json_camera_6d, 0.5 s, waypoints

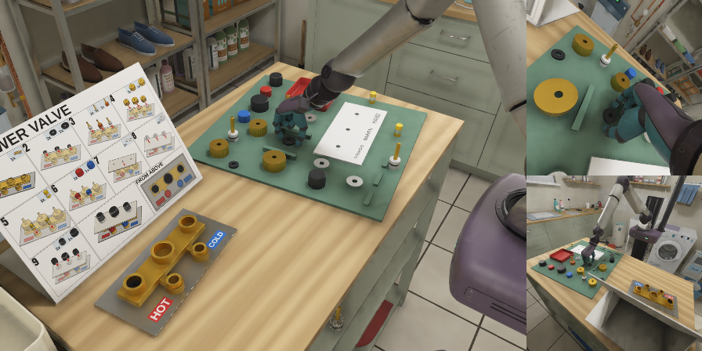R 68 -99 1197, 1 77 64, -81 -37 46, 25, tips 15 19 124, 15 74 126, 6 44 74, -10 40 66, -22 39 60. Base. Camera 1577, 0 -77 -64
{"arm": {"position": [0.068, -0.099, 1.197], "rotation": [-0.587, 0.519, -0.621, -0.809, -0.371, 0.455], "gripper": 0.025, "thumb": [0.015, 0.019, 0.124], "index": [0.015, 0.074, 0.126], "middle": [0.006, 0.044, 0.074], "ring": [-0.010, 0.040, 0.066], "little": [-0.022, 0.039, 0.060]}, "base": [0.000, 0.000, 0.000]}

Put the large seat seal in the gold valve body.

{"arm": {"position": [0.069, -0.097, 1.198], "rotation": [-0.587, 0.520, -0.620, -0.809, -0.373, 0.453], "gripper": 0.018, "thumb": [0.015, 0.024, 0.124], "index": [0.015, 0.069, 0.126], "middle": [0.006, 0.043, 0.074], "ring": [-0.010, 0.040, 0.066], "little": [-0.021, 0.039, 0.059]}, "base": [0.000, 0.000, 0.000]}
